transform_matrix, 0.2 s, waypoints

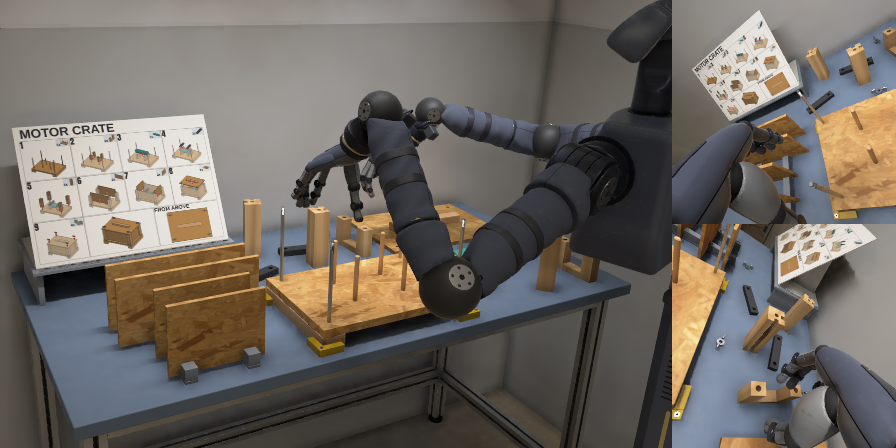R 647 8 168, 0 0 -100, 66 75 0, 44, tips 15 19 124, 23 77 125, 6 78 125, -10 40 65, -22 39 59. L 427 446 284, 0 0 -100, -100 0 0, 96, tips 15 12 123, 21 -106 124, 4 -106 125, -13 -107 122, -28 -104 102. Base. Camera -429 1430 737, 61 -71 -35, -75 -66 4
right matrix: -0.748 0.664 -0.003 0.647 0.664 0.748 -0.002 0.008 0.001 -0.003 -1.000 0.168; gripper: 0.044; thumb: 0.015 0.019 0.124; index: 0.023 0.077 0.125; middle: 0.006 0.078 0.125; ring: -0.010 0.040 0.065; little: -0.022 0.039 0.059
left matrix: 0.000 -1.000 0.000 0.427 -1.000 0.000 0.000 0.446 0.000 0.000 -1.000 0.284; gripper: 0.096; thumb: 0.015 0.012 0.123; index: 0.021 -0.106 0.124; middle: 0.004 -0.106 0.125; ring: -0.013 -0.107 0.122; little: -0.028 -0.104 0.102
base: 0.000 0.000 0.000

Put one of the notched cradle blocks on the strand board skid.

right matrix: -0.876 0.482 -0.001 0.658 0.482 0.876 0.000 0.025 0.001 -0.001 -1.000 0.141; gripper: 0.052; thumb: 0.015 0.013 0.124; index: 0.024 0.079 0.126; middle: 0.006 0.080 0.126; ring: -0.010 0.040 0.066; little: -0.021 0.039 0.059
left matrix: 0.000 -1.000 0.000 0.427 -1.000 0.000 -0.001 0.446 0.001 0.000 -1.000 0.284
